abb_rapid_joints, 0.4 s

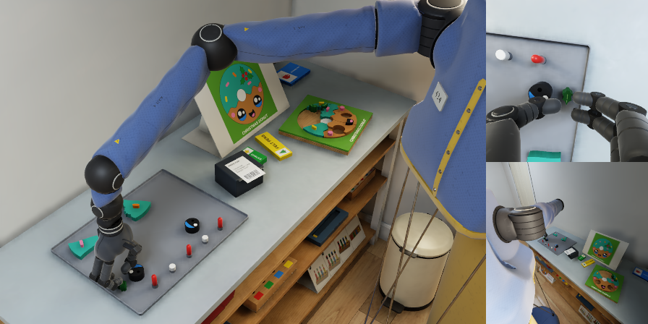R joints 84 18 -111 62 -66 5 94, 933 -126 51, 0 1 -100, 73 68 1, 16, tips 0 -20 158, 15 18 160, -15 18 160. Torso joints 856. Camera 851 949 1276, -18 -76 -63, -98 22 1
MoveAbsJ [84.4,17.6,-111.2,62.4,-66.5,5.4,94.3], vmax, fine, tool0;
g_MoveTo 16.0;
Set_thumb [0.0,-20.4,158.4];
Set_index [15.2,18.1,160.1];
Set_middle [-15.2,18.0,160.5];
Set_torso [856.4];

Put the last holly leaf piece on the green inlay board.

MoveAbsJ [84.0,16.6,-113.3,61.5,-64.8,6.5,94.0], vmax, fine, tool0;
Set_thumb [0.0,-20.5,158.4];
Set_index [15.2,18.4,160.1];
Set_middle [-15.2,18.1,160.4];
Set_torso [854.3];
